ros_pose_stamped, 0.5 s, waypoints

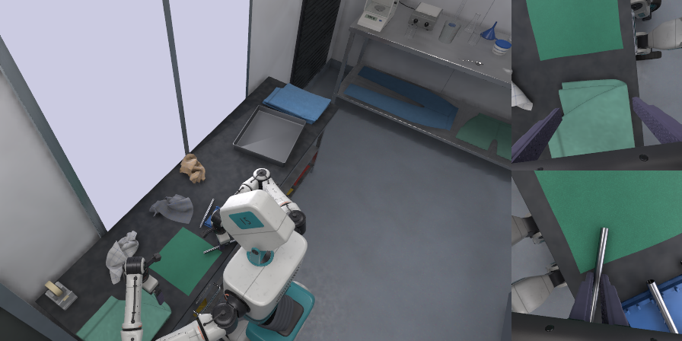R 338 -87 15, 0 0 -100, 87 -49 -1, 13. L 393 310 168, 0 0 -100, -100 -5 0, 128. Base. Camera -202 532 1639, 33 -53 -78, -81 -58 6
right_pose: {position: {x: 0.3376, y: -0.0869, z: 0.0153}, orientation: {x: -0.863, y: -0.506, z: 0.001, w: 0.002}}
right_gripper: {position: 0.0134}
left_pose: {position: {x: 0.3929, y: 0.3100, z: 0.1677}, orientation: {x: 0.723, y: -0.691, z: 0.002, w: 0.000}}
left_gripper: {position: 0.1280}
base: {forward: 0.0000, left: 0.0000, turn_left: 0.000}

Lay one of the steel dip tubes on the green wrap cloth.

right_pose: {position: {x: 0.3375, y: -0.0854, z: 0.0311}, orientation: {x: -0.863, y: -0.506, z: 0.000, w: 0.002}}
right_gripper: {position: 0.0084}
left_pose: {position: {x: 0.3930, y: 0.3101, z: 0.1677}, orientation: {x: 0.723, y: -0.691, z: 0.002, w: 0.000}}
base: {forward: -0.0001, left: 0.0000, turn_left: 0.000}
